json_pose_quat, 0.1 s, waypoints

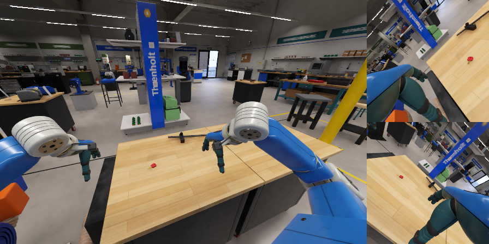R 438 -245 1048, 0 0 -100, 100 0 0, 96, tips 15 -12 123, 21 106 124, 4 106 125. L 573 184 1020, 0 0 -100, -100 0 0, 96, tips 15 12 123, 21 -106 124, 4 -106 125. Base. Head -19 26. Camera 141 -30 1368, 85 -29 -44, -32 -95 0
{"right": {"position": [0.438, -0.245, 1.048], "rotation": [0.001, -0.707, -0.707, 0.000], "gripper": 0.096, "thumb": [0.015, -0.012, 0.123], "index": [0.021, 0.106, 0.124], "middle": [0.004, 0.106, 0.125]}, "left": {"position": [0.573, 0.184, 1.020], "rotation": [0.001, 0.707, -0.707, -0.001], "gripper": 0.096, "thumb": [0.015, 0.012, 0.123], "index": [0.021, -0.106, 0.124], "middle": [0.004, -0.106, 0.125]}, "base": [0.000, 0.000, 0.000], "head": [-0.327, 0.453]}

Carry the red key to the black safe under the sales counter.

{"right": {"position": [0.437, -0.245, 1.083]}, "left": {"position": [0.572, 0.184, 1.055]}}
